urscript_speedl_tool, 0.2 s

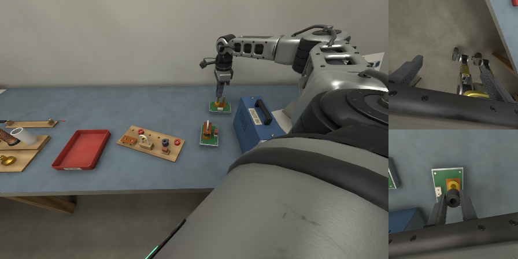R 121 385 574, 0 100 0, -7 0 100, 25. L -406 168 -71, 0 100 0, 73 0 69, 110. Base. Head -43 49. Camera 482, 0 75 66, 100 0 0

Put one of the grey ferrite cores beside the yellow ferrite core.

speedl(in_tool([0.001, 0.001, 0.024, 0.00, 0.00, 0.00]), a=5) # right
rq_move(214) # right
speedl(in_tool([0.000, 0.000, 0.000, 0.00, 0.00, 0.00]), a=5) # left
rq_move(0) # left
set_base([0.000, 0.000, 0.00])
set_head([0.00, 0.00])
